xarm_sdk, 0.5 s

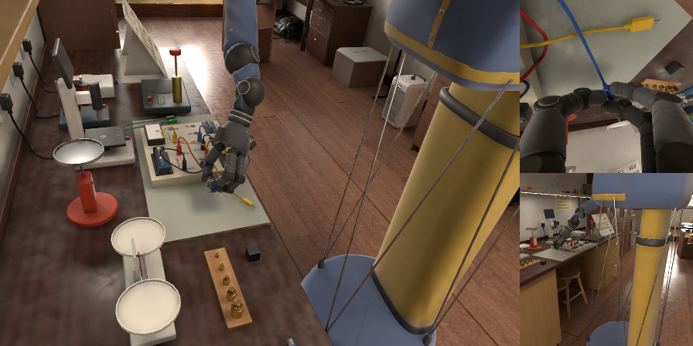R 623 -9 826, 41 45 -79, -45 86 25, 0, tips 0 -11 158, 15 14 161, -15 3 157. Base. Camera 733 730 1431, -24 -77 -59, -97 23 9
arm.set_servo_cartesian([622.7, -9.5, 826.3, 162.5, 33.7, -162.1])
arm.set_gripper_position(0)
arm.move_thumb(0.0, -10.6, 158.3)
arm.move_index(15.2, 13.9, 161.0)
arm.move_middle(-15.2, 2.8, 157.3)
base.move(0.0, 0.0, 0.0)

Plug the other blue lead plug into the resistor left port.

arm.set_servo_cartesian([569.6, -78.4, 874.9, 166.1, 29.9, -175.1])
arm.move_thumb(0.0, -0.6, 151.3)
arm.move_index(15.2, -0.1, 153.0)
arm.move_middle(-15.2, -1.2, 154.2)
base.move(0.0, 0.1, 0.0)
